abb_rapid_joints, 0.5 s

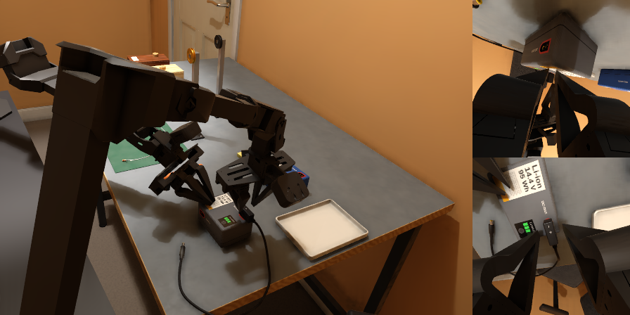R joints 22 22 94 6 61 112, 467 -280 83, 2 11 -99, 100 -4 1, 32. L joints 61 67 35 2 18 -3, 426 -207 64, 40 -77 -50, 89 47 0, 9. Camera 94 -687 542, 53 65 -54, 81 -59 9
T_ROB_R: MoveAbsJ [22.4,21.8,94.1,6.5,60.8,111.8], vmax, fine, tool0;
T_ROB_R: g_MoveTo 32.0;
T_ROB_L: MoveAbsJ [61.4,66.5,34.9,2.4,18.5,-2.7], vmax, fine, tool0;
T_ROB_L: g_MoveTo 9.3;

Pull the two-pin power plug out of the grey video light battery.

T_ROB_R: MoveAbsJ [20.2,21.5,97.5,12.0,56.5,106.6], vmax, fine, tool0;
T_ROB_L: MoveAbsJ [61.4,66.3,35.5,2.6,17.9,-2.8], vmax, fine, tool0;
